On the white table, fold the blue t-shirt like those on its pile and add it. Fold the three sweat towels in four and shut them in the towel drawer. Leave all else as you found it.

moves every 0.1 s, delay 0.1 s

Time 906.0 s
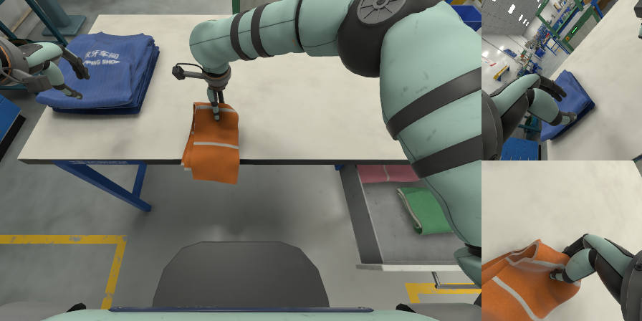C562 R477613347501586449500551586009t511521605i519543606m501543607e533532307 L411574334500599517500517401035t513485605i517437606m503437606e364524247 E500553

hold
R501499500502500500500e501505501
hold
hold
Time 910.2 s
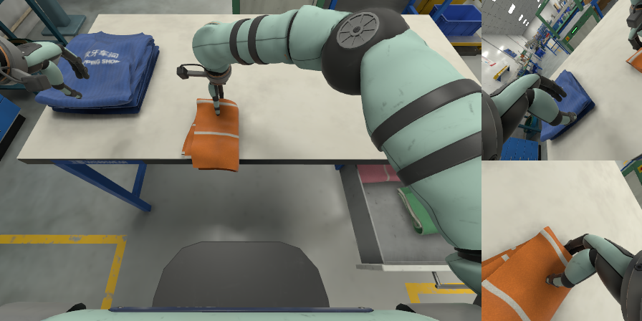C562 R477616356502591459497541591049t513508604i518569605m504569605e531539307 L411574334500599517500517401035t513485605i517437606m503437606e364524246 E500553

R501497502504500501500i500502500m500502500
R502497502504500500500
R502498503505500500500t500501500
R501498503505500500500
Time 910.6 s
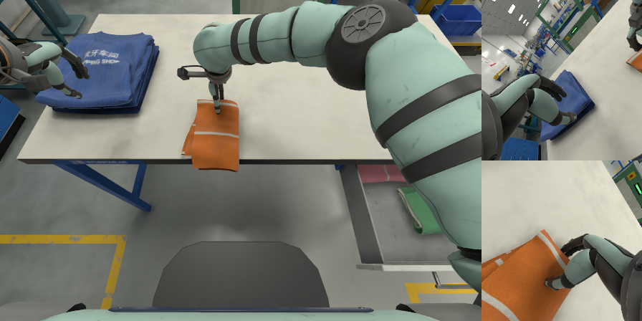C562 R477616358501594465497535593051t513507605i518571605m503571605e532537307 L411574334500599517500517401035t513485605i517437606m503437606e364524246 E500553

R500497503504500500500
R501497503504500500500
R501498503505500500500
R501498503505500501500
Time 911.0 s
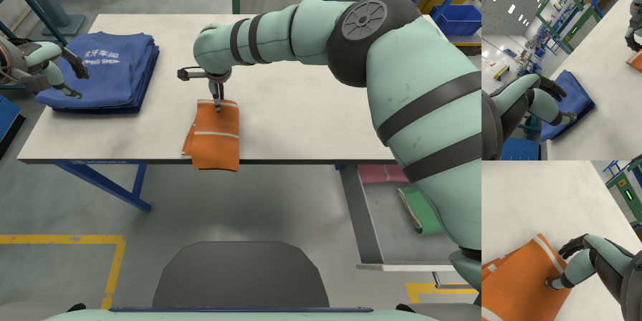C562 R477615360501596471497529596051t513508604i518571605m504571605e532536307 L411574334500599517500517401035t513485605i517437606m503437606e364524246 E500553

R501497503505500501500e497496498
R501497503505500500500
R501496502504500500500
R501497500502500500500
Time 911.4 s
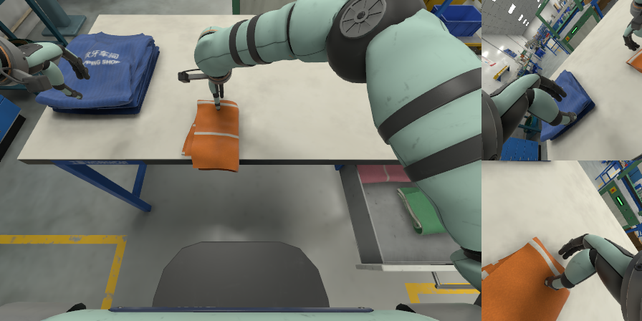C562 R477615363501598478496522597051t513508604i518571605m504571605e531534307 L411574334500599517500517401035t513485605i517437606m503437606e364524247 E500553

hold
hold
R502492500501498500500
R502485502502496500500
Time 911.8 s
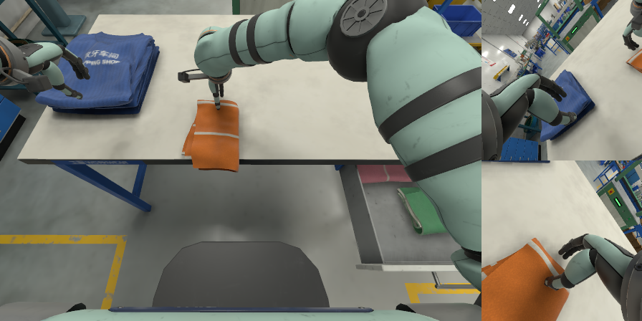C562 R477615363501598479496521598051t513508604i518571605m504571605e530533307 L411574334500599517500517401035t513485605i517437606m503437606e364524247 E500553

R501481503503494500500
R501480502503491501500
R501484499501488501500
R500489498500486500500
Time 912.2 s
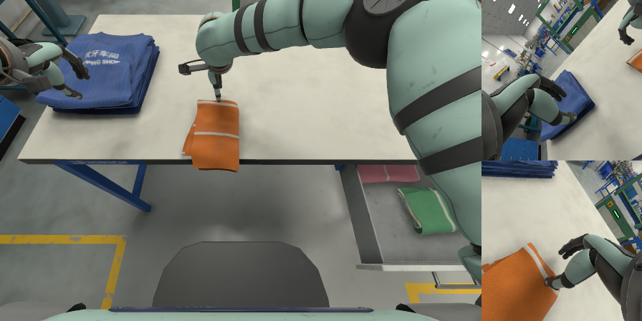C562 R478607365503599483484517597051t513508604i518571605m504571605e534529307 L411574334500599517500517401035t513485605i517437606m503437606e364524247 E500553

R498493494499484499500
R496493491499484500500
R495494489499484500500
R495495488499484500500
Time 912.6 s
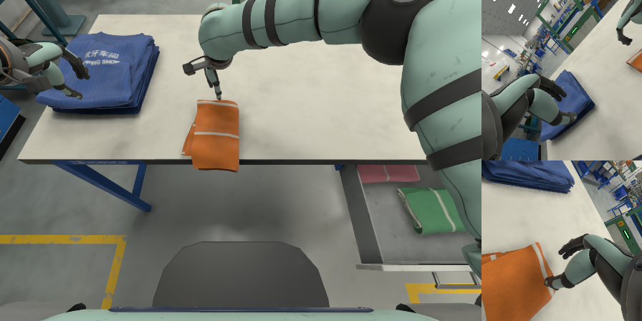C562 R476604362508598484462518591051t513508604i518571605m504571605e538528308 L411574334500599517500517401035t513485605i517437606m503437606e364524246 E500553

R494495487499484500500
R494496486499484500500e502502501
R494497486499484500500e502503501
R494497486499484500500
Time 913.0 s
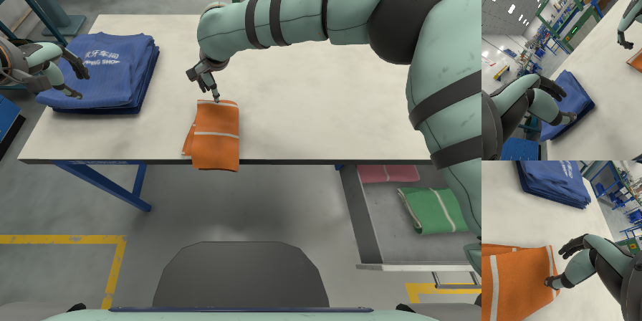C562 R473603357512598485440519578051t513508604i518571605m504571605e541529308 L411574334500599517500517401035t513485605i517437606m503437606e364524246 E500553

R494497486499485500500
R495498487499485500500
R496499487500484499500
R496500487500484499500
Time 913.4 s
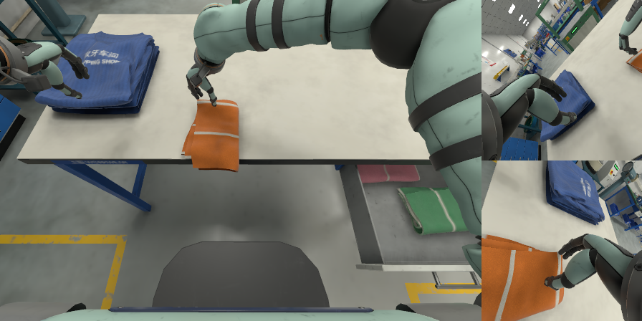C562 R470603351517598487423521561051t513508604i518571605m504571605e542531309 L411574334500599517500517401035t513485605i517437606m503437606e364524246 E500553

R496501488499484500500
R496502488499484500500
R497503487500484499500
R497504486500484499500
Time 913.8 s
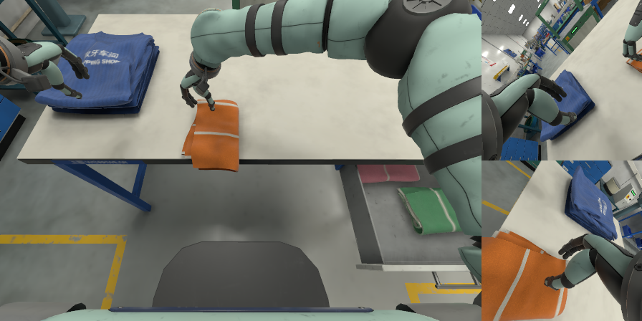C562 R468604346520598492411522540051t513508604i518571605m504571605e543535310 L411574334500599517500517401035t513485605i517437606m503437606e364524246 E500553

R496504487499484500500
R497505487499485499500
R498505487500486499500
R498505489500487500500
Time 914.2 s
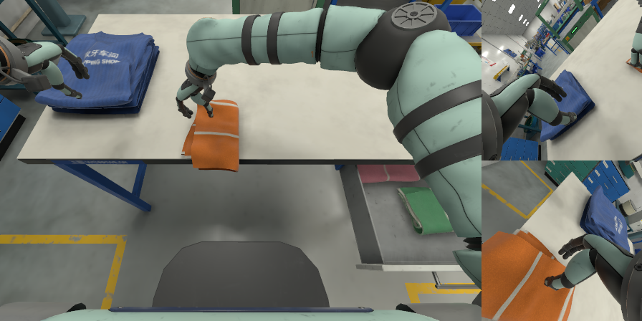C562 R466607341523597496404524517051t513508604i518571605m504571605e543539310 L411574334500599517500517401035t513485605i517437606m503437606e364524246 E500553

R499504491500490500500e494506500
R499503493500493500500
hold
R501499498500499500500
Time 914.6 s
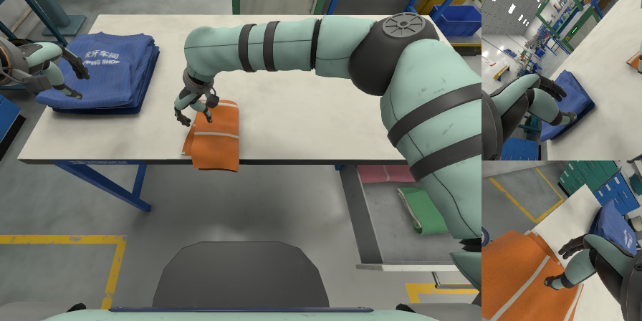C562 R465609338524597500403524504051t513508604i518571605m504571605e542542310 L411574334500599517500517401035t513485605i517437606m503437606e364524247 E500553

hold
hold
R500501497500500501500
R500505496501499503500
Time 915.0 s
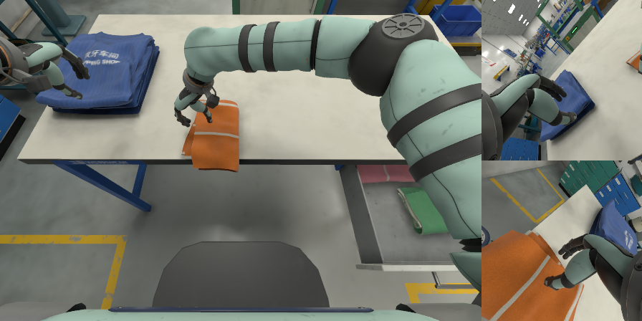C562 R465609338524597500403524503051t513508604i518571605m504571605e542542310 L411574334500599517500517401035t513485605i517437606m503437606e364524247 E500553

R499508495501499505500
R498511494501499507500
R498512493502498508500
R499511493502498507500
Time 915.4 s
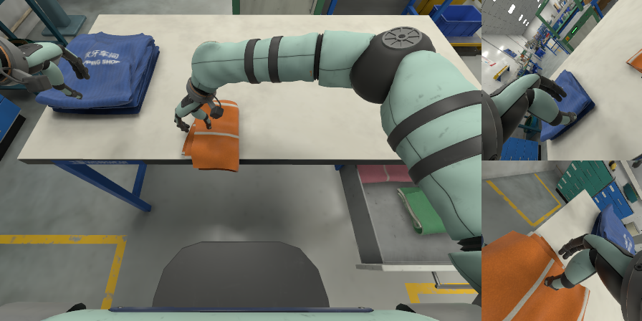C562 R464614336516599502401516502051t513508604i518571605m504571605e544546310 L411574334500599517500517401035t513485605i517437606m503437606e364524247 E500553

R499509494501499505500
R499506496501499504500
R500502497
R501500498500500501500
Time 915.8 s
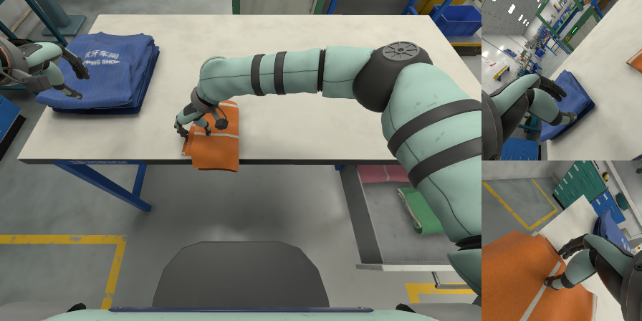C562 R463618334508600504400508500051t513508604i518571605m504571605e548551310 L411574334500599517500517401035t513485605i517437606m503437606e364524247 E500553

hold
hold
R502498499t500503500i500497500m500497500
R503499499500500499500t500505500i500495500m500495500
R504499499t500505500i500495500m500495500
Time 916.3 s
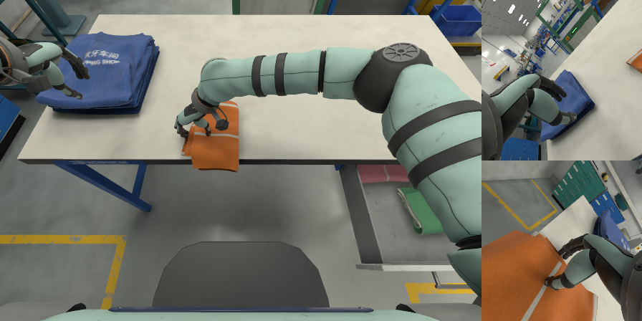C562 R463618334508600504400508500050t513508604i518571605m504570605e548551310 L411574334500599517500517401035t513485605i517437606m503437606e364524247 E500553

R504498499500500499500t500505500i500495500m500495500
R504498499t500504500i500495500m500495500
R504499499500500499500t500504500i500495500m500495500
R504499499500500498500t500504500i500495500m500495500
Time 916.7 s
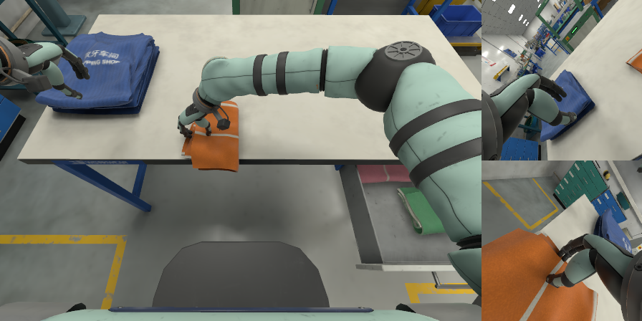C562 R464618334510599503400510500039t513513604i518564605m504564606e549550310 L411574334500599517500517401035t513485605i517437606m503437606e364524247 E500553

R504498499500500498500t500504500i500495500m500494500
R504498499500500498500t500504500i500495500m500494500
R504499499501500498500t500504500i500495500m500494500
R503499499501500497500t500504500i500495500m500494500
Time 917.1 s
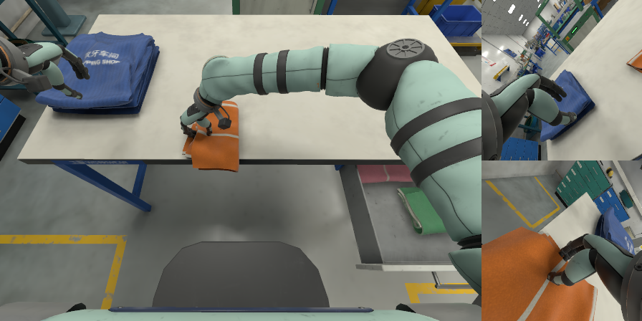C562 R466618334513599504401513500027t513518605i518558605m504557606e549549310 L411574334500599517500517401035t513485605i517437606m503437606e364524247 E500553

R503498499500500496500t500505500i500495500m500494500
R503498499500500496500t500505500i500495500m500494500
R503499498500500495500t500505500i500495500m500494499
R503499498500500494500t500505500i500495500m500494499
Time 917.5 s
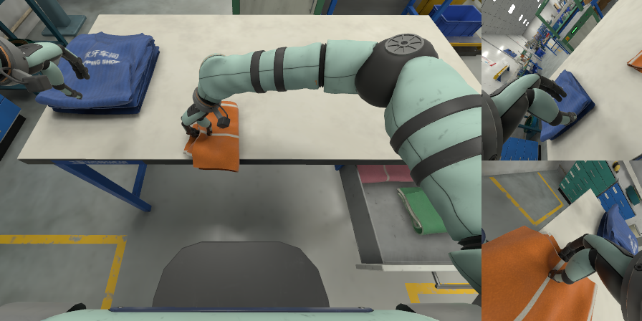C562 R467618334518598504402518500018t513521605i518553605m504551606e547548310 L411574334500599517500517401035t513485605i517437606m503437606e364524247 E500553

R503499499500500493500t500506500i500494500m500494500
R503498499500500495500t499506500i500494500m500495500
R502498499500500498500t499507500i500493500m500494500
R501498499t500509499i500492499m500493499
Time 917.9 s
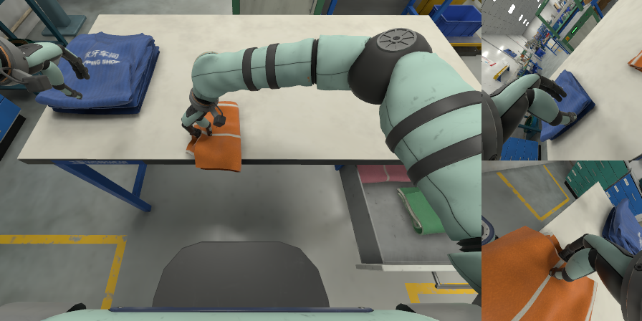C562 R468618334527596504404527500010t513525605i518548606m504546606e544546310 L411574334500599517500517401035t513485605i517437606m503437606e364524247 E500553

R501497499t500505499i500491498m500493499
Rt500510498i500494498m500496498
R501497499t501518495i499490496m500494496
Rt501525492i498488495m501493495
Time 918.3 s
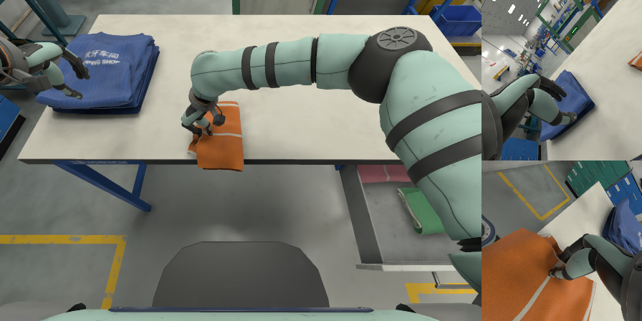C562 R468618334527596504404527500007t513523606i518544606m503543607e543546310 L411574334500599517500517401035t513485605i517437606m503437606e364525247 E500553

R501497499t502526491i498487494m501492495
Rm501492496
hold
hold
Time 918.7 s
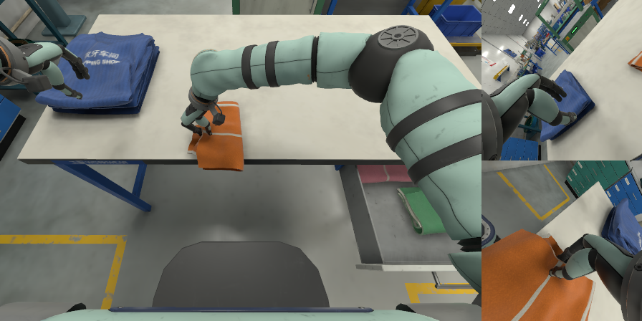C562 R468617334527596504404527500005t513525606i519541605m503543606e544545310 L411574334500599517500517401035t513485605i517437606m503437606e364524247 E500553

Rt501526491m501492496
R503496498
R506491499499500501500
R509487500
R510487499499500501500
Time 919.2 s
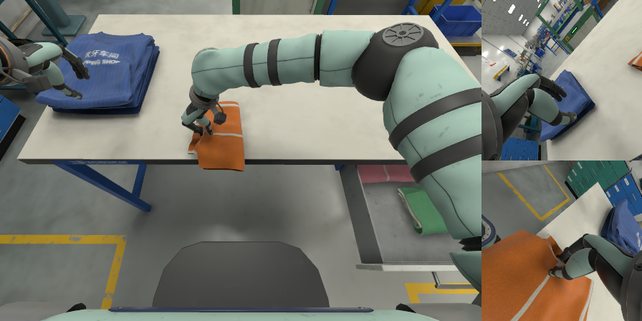C562 R469616334527596503404527500004t514524606i520540605m503542606e545545310 L411574334500599517500517401035t513485605i517437606m503437606e364524247 E500553

R509487499498501502500e509493501
R509486500
R507489500499500501500
hold
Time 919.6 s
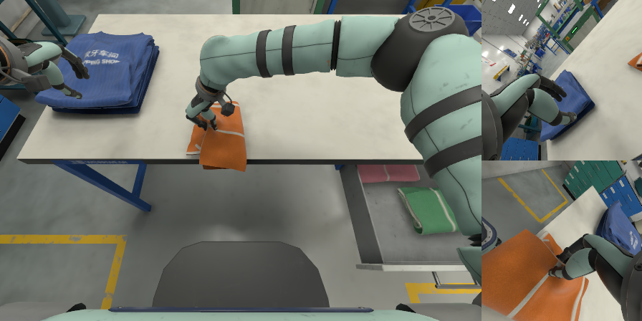C562 R473610334525597501403525500004t514524606i520540605m503542606e550540311 L411574334500599517500517401035t513485605i517437606m503437606e364524246 E500553

hold
R501498499
hold
R503496499500500501500
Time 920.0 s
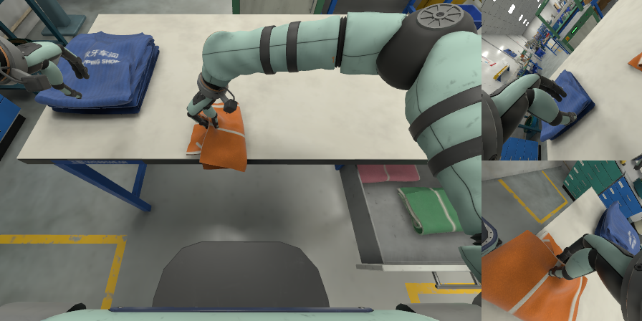C562 R474609334524597500403524500004t514524606i520540605m503542606e551540311 L411574334500599517500517401035t513485605i517437606m503437606e364524246 E500553

R506494498500500502500
R510491498500500504500
R514488499500500505500
R516486499500500506500
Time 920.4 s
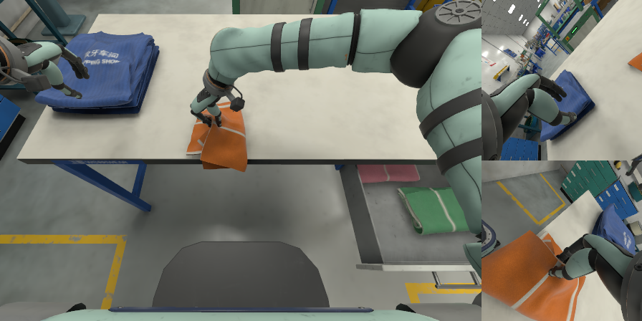C562 R476607334520598500402520500004t514524606i520540605m503542606e555539311 L411574334500599517500517401035t513485605i517437606m503437606e364524246 E500553

R518486499500500507500
R520487499500500507500
R521489499499500507500
R521491499499499507500
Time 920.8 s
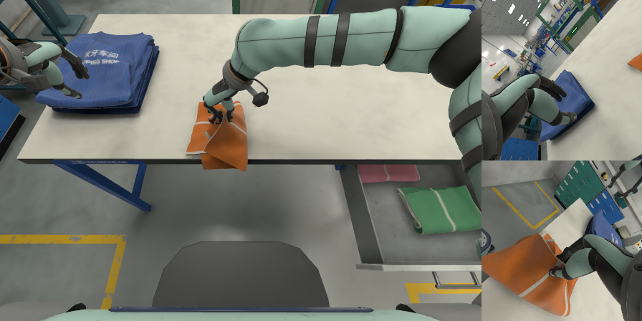C562 R484601334510600501400510500004t514525606i520541605m503543607e567539309 L411574334500599517500517401035t513485605i517437606m503437606e364524246 E500553

R521494499500500507500
R521497499500500508500
R521499499500500509500
R522501499500500510500e527514488
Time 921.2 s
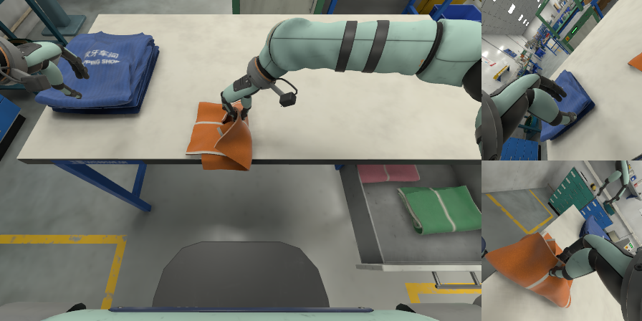C562 R494600334496600501400496500004t513525606i521541605m503543607e583543305 L411574334500599517500517401035t513485605i517437606m503437606e364524246 E500553

R523503499499500511500
R523504499499500511500m501491495
R523506499500500510500
R523507499500500511500
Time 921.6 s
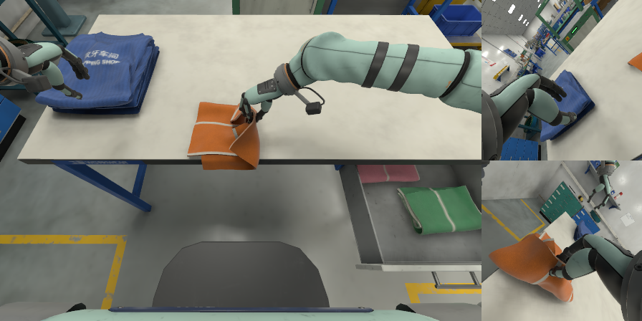C562 R502602334482598500402482500004t513525606i521541605m503543607e592549300 L411574334500599517500517401035t513485605i517437606m503437606e364524246 E500553

R521508499500500511500
R519509498500500511500
R518510498500499511500
R517512499500500510500
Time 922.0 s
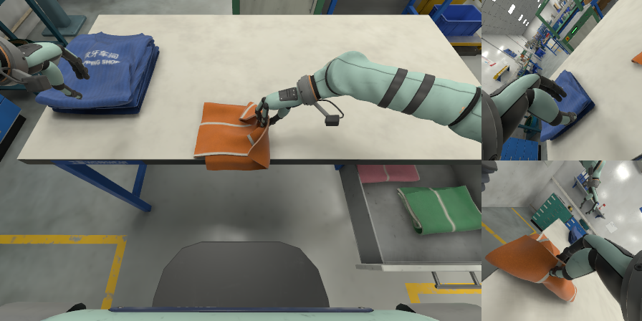C562 R510606334466594500406466500004t513525606i521541605m502543607e601560291 L411574334500599517500517401035t513485605i517437606m503437606e364524246 E500553

R516514499500500510500
R514515499500500510500
R512515498500500509500
R510513499500500508500e498527487
